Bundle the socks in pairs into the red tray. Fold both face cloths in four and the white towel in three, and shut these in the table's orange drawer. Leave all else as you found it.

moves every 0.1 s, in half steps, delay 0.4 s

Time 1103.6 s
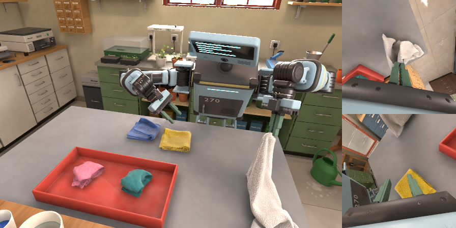C530 R509626455572568484444542429044e440606533 L592603401486593465548476416005e661579458

R508500490477486488500 L492432534500504500500
R508500490475486488500 L492432534500504500500
R509500492475488488500 L494432532500504500500
R509498492475490488500 L494434532502504500500
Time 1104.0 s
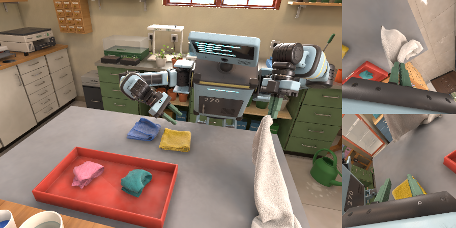C530 R511626453580558482457534417044e440610533 L590590408485593466546476415005e659573461

R509500492477490488500 L494436532e480464524
R509500492477490488500 L494438532500504500500
R507500493480492490503 L495442529
R507500493480492492500 L495446527
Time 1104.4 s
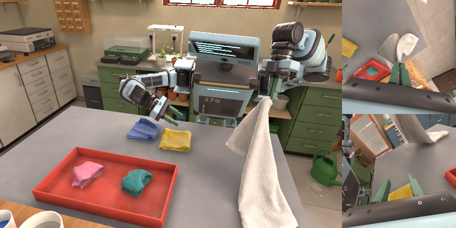C530 R513626451586547481467522408047e440614533 L589575415484593466543476413005e656566464

R507500493482494491500e502508498 L496452523500502500500
R505500493484496493500 L496458519500504500500
R504500497489498496500 L498476513
R502500500
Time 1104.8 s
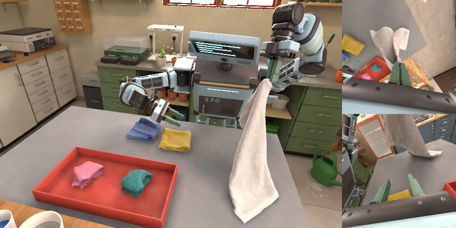C530 R514626450591537480475508404050e441618533 L588562422483593467542476412005e651558469

L500500500
hold
hold
hold
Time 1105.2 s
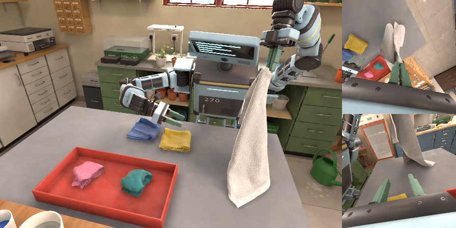C530 R515627449593531479478500402050e441620532 L587555425483593467540476412005e647554472

hold
hold
hold
hold
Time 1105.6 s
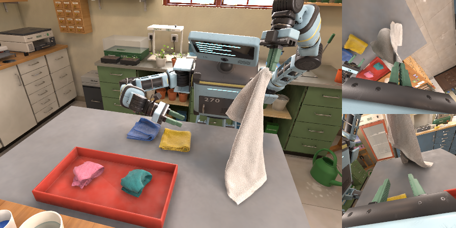C530 R515626449593531479478500402050e441620533 L587555425483593467540476412005e647554472

hold
hold
hold
hold
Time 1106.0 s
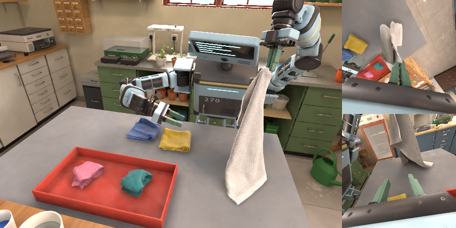C530 R515626449593531479478500402050e441620533 L587555425483593467540476412005e647554472

hold
hold
hold
hold
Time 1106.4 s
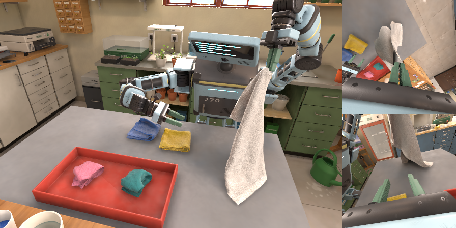C530 R515626449593531479478500402050e441620533 L587555425483593467540476412005e647554472

hold
hold
hold
hold
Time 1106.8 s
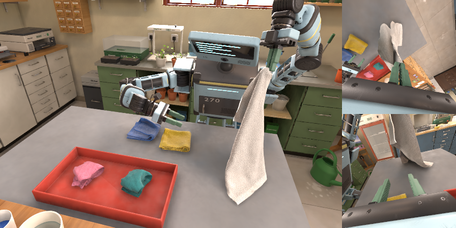C530 R515626449593531479478500402050e441620533 L587555425483593467540476412005e647554472

hold
hold
hold
hold
